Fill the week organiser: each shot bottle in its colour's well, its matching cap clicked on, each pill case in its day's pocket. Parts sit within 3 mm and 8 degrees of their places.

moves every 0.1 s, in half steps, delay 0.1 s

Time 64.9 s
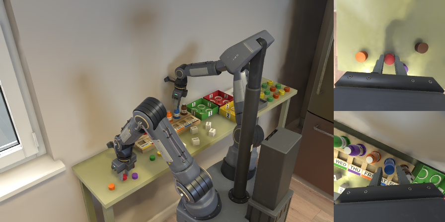C533 R508743639485599505534500594037e582663598 L443766521488599511567500574027e483650473

R577444472 L521448581
R588454469 L524452595
R586470469 L525458601
R573484472 L525462599
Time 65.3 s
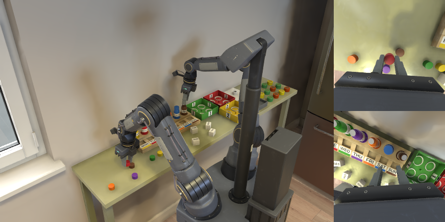C533 R522732634485599506534500594037e594654588 L447756536488599510567500574027e486649478

R551500479 L525464601
R527512489 L525462601500502500500
R509514495 L523462599
L525462601
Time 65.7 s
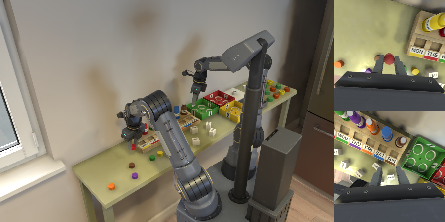C533 R533732630485599505534500594037e600651580 L452749557488599510567501574027e487651490

L525462601
L525462601
L523466599
R500498498 L525472599
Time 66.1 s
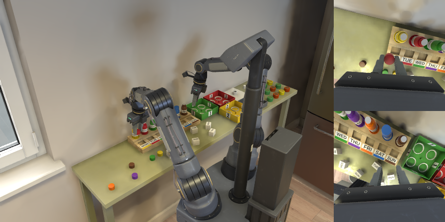C533 R533733630485599505534500594037e600651580 L458740581488599510567501574027e490658507

L524486593
L519502581502502500500
L513516552
L505522525
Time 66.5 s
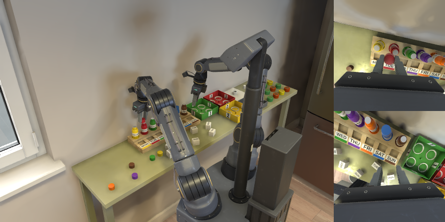C533 R533733630485599505534500594037e600651580 L462738598488599510568501574027e492666518

L501514506
hold
hold
hold
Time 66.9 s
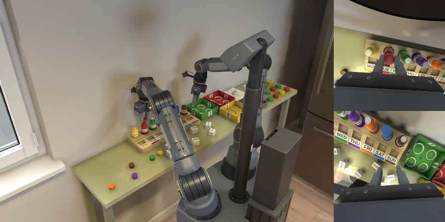C533 R533733630485599505534500594037e600651580 L463741602488599511568500573027e492669522

L498498496
hold
L497498494
hold
hold
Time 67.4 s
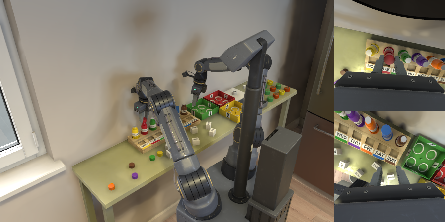C533 R533733630485599505534500594037e600651580 L463741602488599511568500573027e492668521

hold
L500506498
L500512498
L500518498
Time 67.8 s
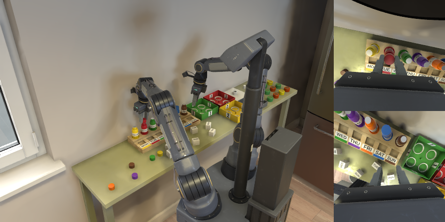C533 R533733630485599505534500594037e600651580 L462742602488599511568500573027e492668521

L500518498
L498522496
L498524498
L498526498
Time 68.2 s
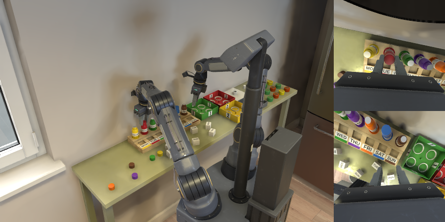C533 R533733630485599505534500594037e600651580 L462746602488599511568500573027e491669522

L498532498
L496534498
L496532498
L498518498
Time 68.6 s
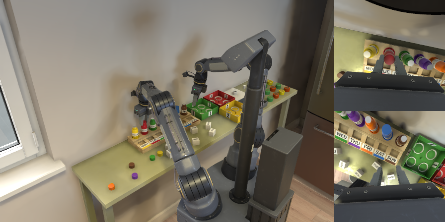C533 R533733630485599505534500594037e600651580 L462746602488599511568500573027e491670522

L498504496
L498494496
L500486496
hold
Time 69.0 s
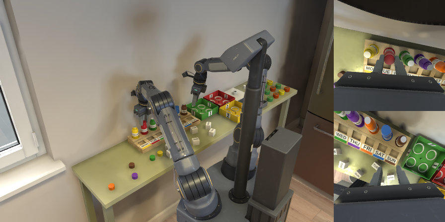C533 R533733630485599505534500594037e600651580 L462746602488599510568500573027e491670522

L502490496
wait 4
L500498498
L502498498
L502498498
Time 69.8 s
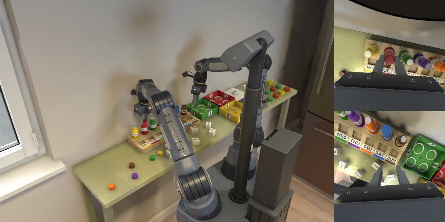C533 R533733630485599505534500594037e600651580 L462744602488599511568500573027e492669522

hold
hold
L500502498
L500508498
L500508496
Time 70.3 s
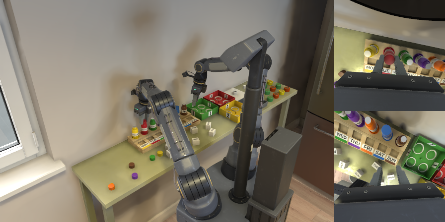C533 R533733630485599505534500594037e600651580 L463745602488599511568500573027e492669522

L500506496500500500510
hold
hold
hold
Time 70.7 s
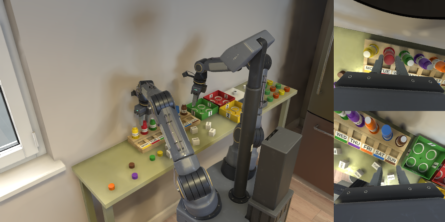C533 R533733630485599505534500594037e600651580 L463746602488599510568500573037e492669522

hold
hold
L500480496
L505464490
L530462469
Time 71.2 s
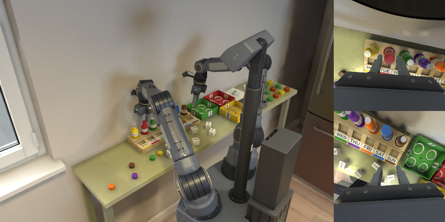C533 R533733630485599505534500594037e600651580 L463744602488599510568500573037e492669522

L555478442500504500506
L567504423500506500500
L566528415500508500500
L548544409500508500500
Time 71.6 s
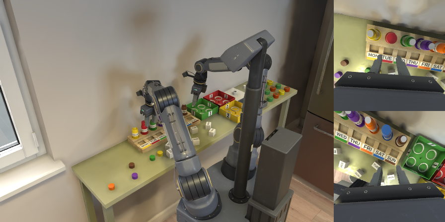C533 R533733630485599505534500594037e600651580 L474742590488599511570500571039e496659512

L531548403500508500500
L509550394500506498500
L491548394498506498500
L482548406498506500500
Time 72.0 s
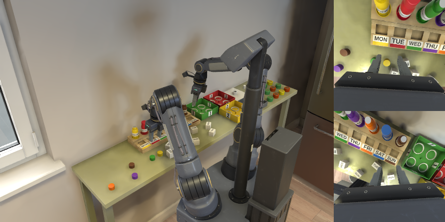C533 R533733630485599505534500594037e600651580 L478752570489599512573500568043e497651500

L484550422498506500500
L490544447
L495532471
L499516490
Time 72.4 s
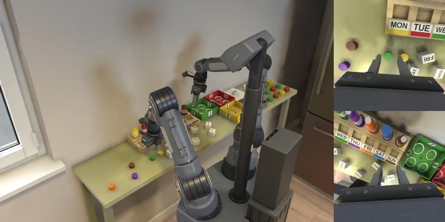C533 R533733630485599505534500594037e600651580 L475762556490599512576500565043e494650493

L500504496
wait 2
L500508498
L500518498502500500500
L500526498
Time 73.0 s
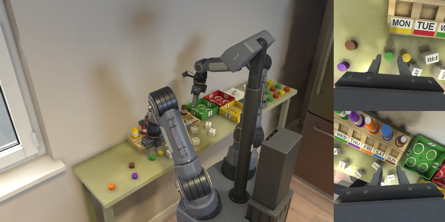C533 R533733630485599505534500594037e600651580 L475763556490599512576500565043e493650494

L500526498500500500460
L500518498500500500460
L500510498500500500460
hold
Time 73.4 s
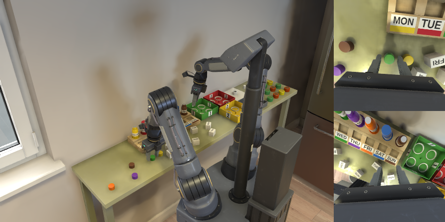C533 R533733630485599505534500594037e600651580 L475768556490599512576500565043e493652498

L500500498500500500460
hold
hold
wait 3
L500486496
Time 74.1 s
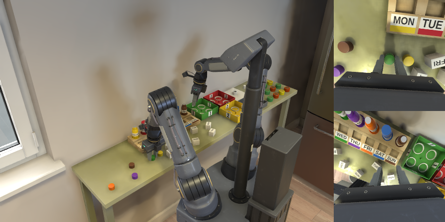C533 R533733630485599505534500594037e600651580 L475769556490599512576500565026e492652498

L500468498
L502438502
L501416510
L501406532
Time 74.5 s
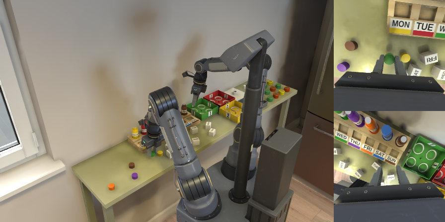C533 R533733630485599505534500594037e600651580 L475760556490599512576500565026e493650494

L500412558
L499432586500502500500
L497456602
L498470610
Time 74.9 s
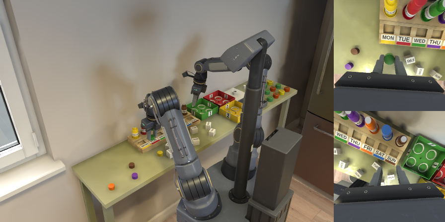C533 R533733630485599505534500594037e600651580 L475744570490599512576500565026e495649493

L498478610
L498480612
L496482610
L497488606
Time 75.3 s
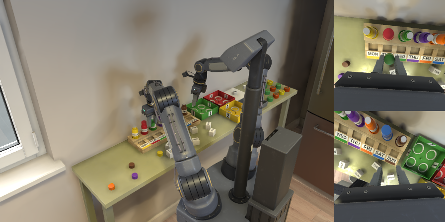C533 R533733630485599505534500594037e600651580 L474739596490599511576500565026e496661515

L498498594502502500500
L497508562
L497514532
L499510510
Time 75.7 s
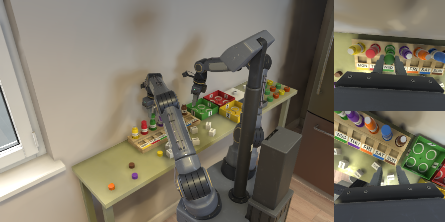C533 R533733630485599505534500594037e600651580 L474741611490599512577500564026e496673527

L500504502
hold
hold
L500506496
L500514496
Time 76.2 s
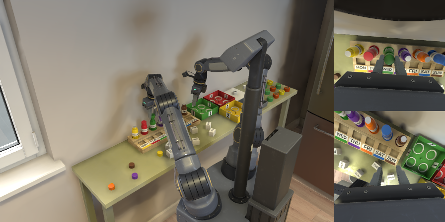C533 R533733630485599505534500594037e600651580 L474741611490599512577500564026e496673528

L500518498
L498518498
L498520498
L498524498
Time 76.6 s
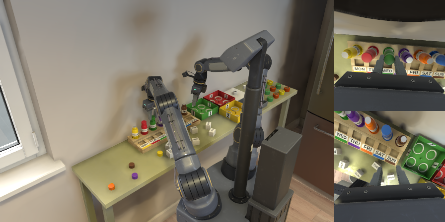C533 R533733630485599505534500594037e600651580 L474745611490599512577500564026e496674528

L500526498
L498532498
hold
L498530498
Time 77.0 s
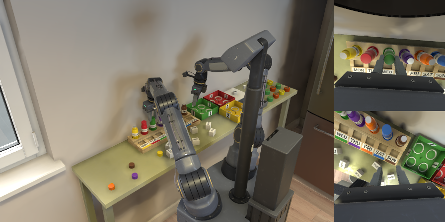C533 R533733630485599505534500594037e600651580 L474746611490599513577500564026e496674529

L500518498
L500504496
L500494496
L500486496
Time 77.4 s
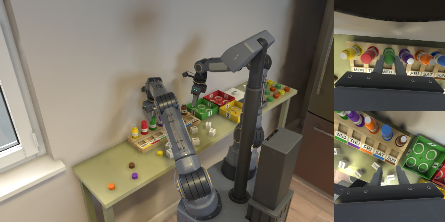C533 R533733630485599505534500594037e600651580 L474746611490599512577500564026e496674529

L502484496
hold
hold
hold
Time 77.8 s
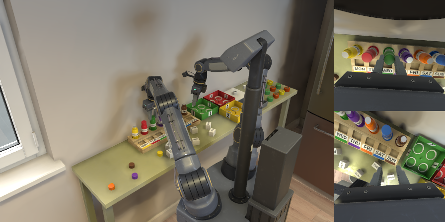C533 R533733630485599505534500594037e600651580 L474744611490599512577500564026e496674528

L500504498
L500508498
L500508496
L500504496500500500510
hold
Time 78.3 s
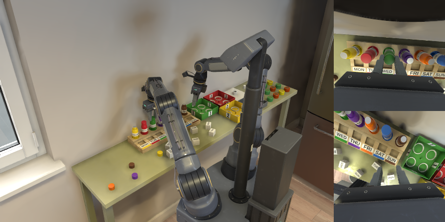C533 R533733630485599505534500594037e600651580 L474746611490599512577500564026e496674528

L500500498
hold
hold
hold
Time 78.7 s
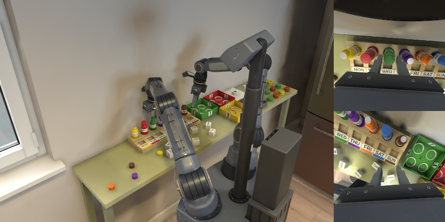C533 R533733630485599505534500594037e600651580 L474746611490599512577500564036e496674529

L500484496
L503468492
L521458472
L542466448500498500507
L556486432
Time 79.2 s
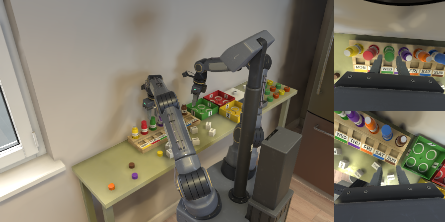C533 R533733630485599505534500594037e600651580 L475742610490599512577500564036e497671526

L558512426
L551528419500500500500
L540534412
L518534407
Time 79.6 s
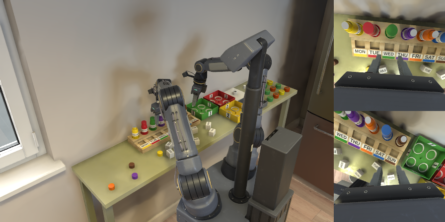C533 R533733630485599505534500594037e600651580 L487742595490599512576500565043e501658514

L502534406
L488538408500498500500
L481542413
L482550426
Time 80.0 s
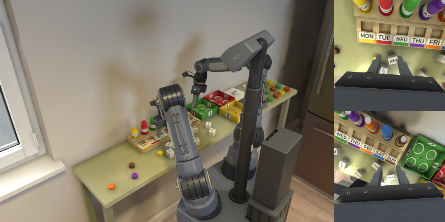C533 R533733630485599505534500594037e600651580 L488750577489599513576500565043e501651502

L486554442
L492546465
L496534481
L501516494
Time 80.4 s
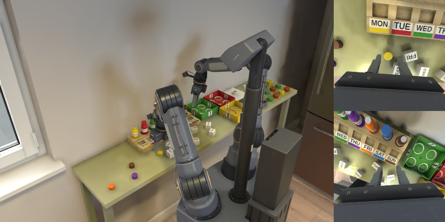C533 R533733630485599505534500594037e600651580 L485761565489599512576500565043e499651499

hold
hold
L500508498
L500518500
